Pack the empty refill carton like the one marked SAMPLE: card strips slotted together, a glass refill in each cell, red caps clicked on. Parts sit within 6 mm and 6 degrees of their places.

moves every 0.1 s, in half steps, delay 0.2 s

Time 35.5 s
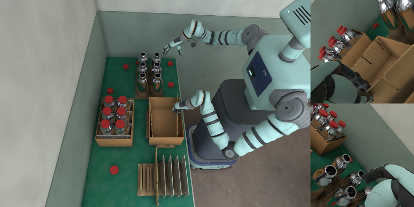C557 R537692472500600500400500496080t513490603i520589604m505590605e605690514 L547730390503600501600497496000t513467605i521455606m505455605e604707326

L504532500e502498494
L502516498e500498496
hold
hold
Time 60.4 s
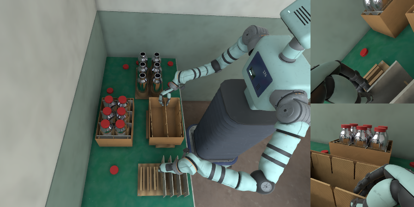C557 R529744412502575434400500497008t513529605i520549605m505550605e617717477 L526741309500600500600500504000t513467605i520454605m505455606e620690289

hold
L502494500
L502478500
L502458502
L502440502
L502426502
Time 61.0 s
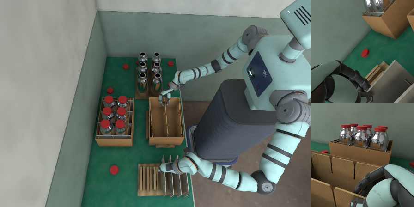C557 R529744412502575434400500497008t513529605i520549605m505550605e617717477 L526738309500600500600500504000t513467605i520454605m505455606e620689288

L502412502
L502402502
L504406506
L503420512500502500500
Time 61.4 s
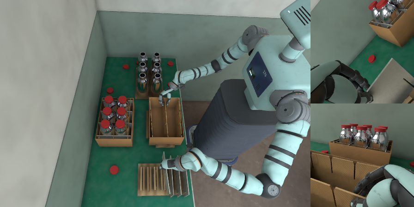C557 R529744412502575434400500497008t513529605i520549605m505550605e617717477 L526721309500600500600500504000t513467605i520454605m505456606e619682284

L505446520500512500500
L507470524500524500500
L506484530500532500500
L508490535500534500500
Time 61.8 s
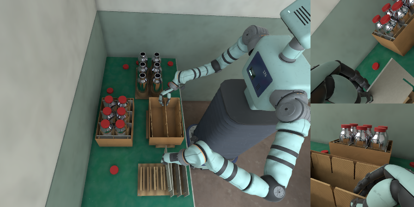C557 R529744412502575434400500497008t513529605i520549605m505550605e617717477 L527707312500600500600500497000t513467605i520454605m505456606e617674281

L510496539500534500500m500505497
L510498541500534500500
L508498540500534500500
L508498540500536500500
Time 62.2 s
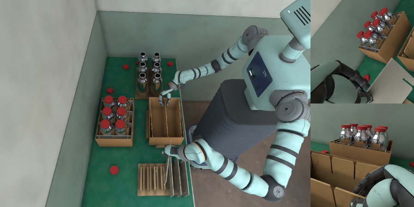C557 R529744412502575434400500497008t513529605i520549605m505550605e617717477 L528706320499600499596500471000t513467605i520454605m505456605e616674281

L510498539502536498500
L510496539502534498500
L510496541500534500500e483514515
L510498541500534500500
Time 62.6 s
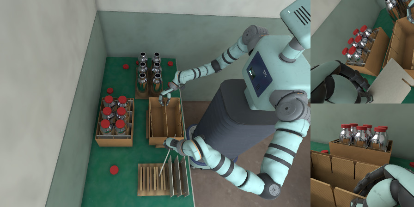C557 R529744412502575434400500497008t513529605i520549605m505550605e617717477 L530706328500600500584500446000t513467605i520454605m505456605e614675283

L510498541500534500500
L510498541500534500500
L510498541500534500500
L508496538500534500500
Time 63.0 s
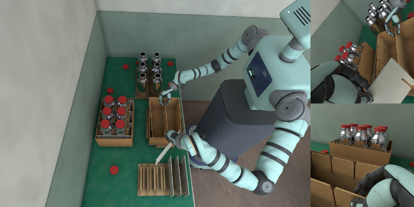C557 R529744412502575434400500497008t513529605i520549605m505550605e617717477 L531706337500600499567500426000t513467605i520454605m505456605e610677286

L510498539502534500500
L510498541500534500500
L510498541500534500500
L510496541500534500500
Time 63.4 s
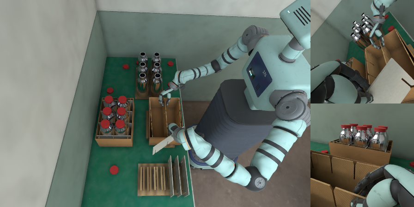C557 R529744412502575434400500497008t513529605i520549605m505550605e617717477 L533707346499600500545500411000t513467605i520454605m505456605e605678290

L508496538500534500500
L508498538500534500500
L508498536500532500500
L508498533500528500500
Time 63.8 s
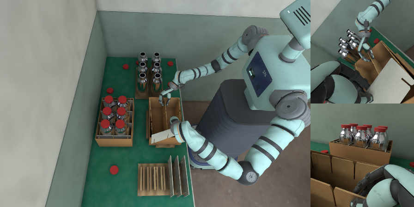C557 R529744412502575434400500497008t513529605i520549605m505550605e617717477 L534707354499600500520500402000t513467605i520454605m505456605e599678295

L507498518
R502496500 L504496506500504500500
hold
hold
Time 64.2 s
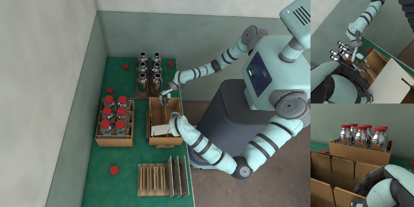C557 R529744412502575434400500497008t513529605i520549605m505550605e617717477 L536707360500600500504500400000t513467605i520454605m505456605e594678299

hold
hold
L502498500
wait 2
L506508500500514506500
L510520501499524512500
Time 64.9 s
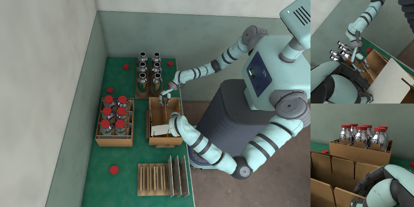C557 R529743412502575434400500497008t513529605i520549605m505550605e617717477 L536707360500600500504500400000t513467605i520454605m505456605e594678299

L508520502499518510500
L506518502500510504500
L506514500
L508510500
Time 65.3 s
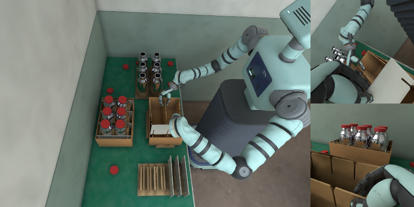C557 R529743412502575434400500497008t513529605i520549605m505550605e617717477 L536711360494600500492500400000t513467605i520454605m505456605e595681300

L504514502498500498500
L498522502498500496500
L496528502500500496500
L496534500500500496500
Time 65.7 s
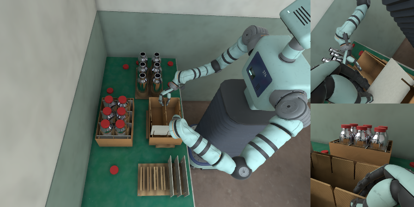C557 R529743412502575434400500497008t513529605i520549605m505550605e617717477 L537715360494600500490500401000t513467605i520454605m505456605e596682301

L498540500e505524520
L502540500
L504532502
L504524502
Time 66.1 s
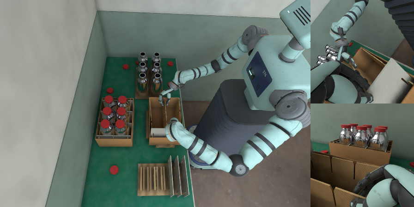C557 R529743412502575434400500497008t513529605i520549605m505550605e617717477 L536723360498600500490500401000t513467605i520454605m505456605e596686304

L502518500
L502516500
L502510502
hold
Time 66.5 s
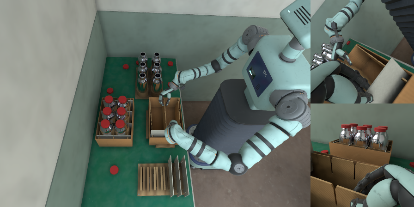C557 R529743412502575434400500497008t513529605i520549605m505550605e617717477 L536730360497600500490500401000t513467605i520454605m505456605e598689306

hold
L502496500
hold
L502500500
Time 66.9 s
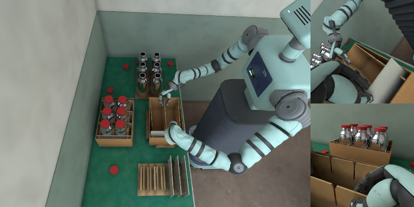C557 R529743412502575434400500497008t513529605i520549605m505550605e617717477 L536732360497600500490500401000t513467605i520454605m505456605e598690307

L502514500
L500526500500498498500
L500532500
L500532502
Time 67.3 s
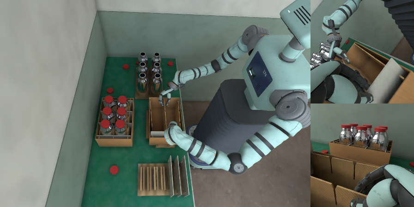C557 R529743412502575434400500497008t513529605i520549605m505550605e617717477 L536733360497600500490500401000t513467605i520454605m505456605e598691307

L502524502
L502516500
L502508500
hold
